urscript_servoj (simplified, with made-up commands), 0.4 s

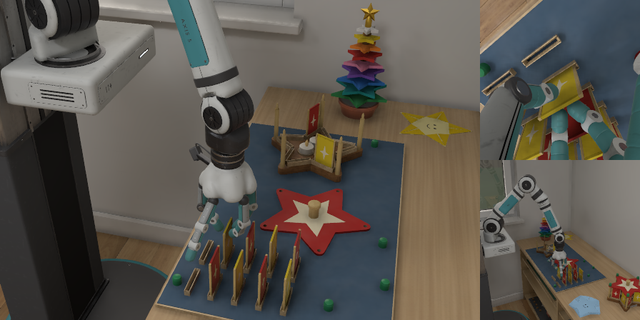R joints 25 35 121 0 24 -25, 454 -185 852, -1 0 -100, 100 -1 -1, 16, tips 0 -16 146, 111 -36 131, 9 13 146, -10 13 147, -112 -36 129. Torso joints 725. Base. Camera 691 -1012 1561, -21 81 -54, 97 25 0
servoj([0.4408, 0.6144, 2.1087, -0.0031, 0.4221, -0.4327])
rq_move(229)
set_thumb([0.000, -0.016, 0.146])
set_index([0.111, -0.036, 0.131])
set_middle([0.009, 0.013, 0.146])
set_ring([-0.010, 0.013, 0.147])
set_little([-0.112, -0.036, 0.129])
set_torso([0.725])
set_base([0.000, 0.000, 0.0000])

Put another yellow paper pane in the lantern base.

rq_move(255)
set_thumb([0.000, -0.008, 0.147])
set_index([0.113, -0.037, 0.129])
set_middle([0.005, 0.007, 0.147])
set_ring([-0.004, 0.006, 0.147])
set_little([-0.112, -0.036, 0.130])
